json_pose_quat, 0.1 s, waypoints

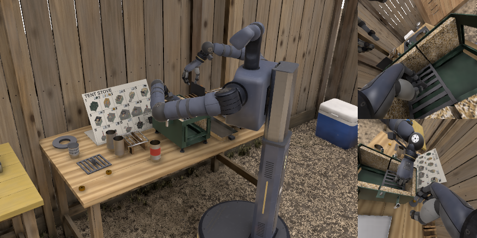R 475 -231 1003, -4 -1 -100, 74 67 -4, 29, tips 15 25 125, 21 68 126, 4 69 126, -13 69 122, -28 72 110. L 499 -73 860, -1 -2 -100, 43 90 -2, 2, tips 16 -39 123, 22 -56 126, 3 -56 125, -12 -50 122, -28 -52 109. Base. Camera -454 1631 1836, 42 -78 -46, -88 -48 1
{"right": {"position": [0.475, -0.231, 1.003], "rotation": [0.018, -0.405, -0.914, 0.012], "gripper": 0.029, "thumb": [0.015, 0.025, 0.125], "index": [0.021, 0.068, 0.126], "middle": [0.004, 0.069, 0.126], "ring": [-0.013, 0.069, 0.122], "little": [-0.028, 0.072, 0.110]}, "left": {"position": [0.499, -0.073, 0.860], "rotation": [0.004, -0.220, -0.976, 0.010], "gripper": 0.002, "thumb": [0.016, -0.039, 0.123], "index": [0.022, -0.056, 0.126], "middle": [0.003, -0.056, 0.125], "ring": [-0.012, -0.050, 0.122], "little": [-0.028, -0.052, 0.109]}, "base": [0.000, 0.000, 0.000]}

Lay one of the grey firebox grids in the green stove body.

{"right": {"rotation": [0.023, -0.405, -0.914, 0.013], "thumb": [0.015, 0.024, 0.125]}, "left": {"position": [0.498, -0.075, 0.841], "rotation": [0.000, -0.207, -0.978, 0.004], "gripper": 0.000, "thumb": [0.020, -0.071, 0.106], "index": [0.019, -0.032, 0.114], "middle": [0.004, -0.044, 0.119]}}
